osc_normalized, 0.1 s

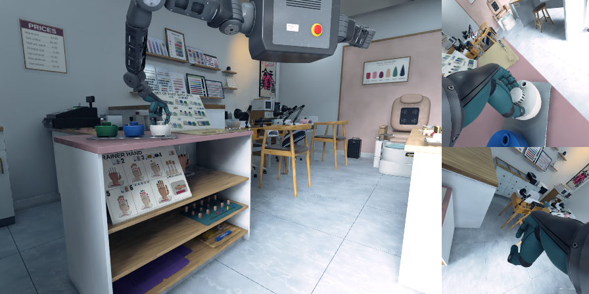R 544 -333 1260, 1 0 -100, 100 -1 1, 11, tips 17 29 107, 17 65 108, 7 44 74, -10 40 66. L 220 543 878, 1 1 -100, -50 87 0, 50, tips 15 -15 124, 23 -80 125, 6 -80 125, -10 -42 59. Base. Camera -900 531 916, 96 -25 -15, -25 -97 0

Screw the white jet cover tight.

[0.000, 0.000, 0.000, 0.000, 0.000, 0.000, 0.78, 0.000, 0.000, 0.000, 0.000, 0.000, 0.000, 0.000, 0.000, 0.000, 0.000, 0.000, 0.000, 0.003, -0.005, 0.005, 0.000, 0.000, 0.000, -0.04, 0.000, 0.000, 0.000, -0.002, 0.009, 0.000, 0.001, 0.009, 0.000, 0.000, 0.004, 0.010, 0.000, 0.000, 0.000]
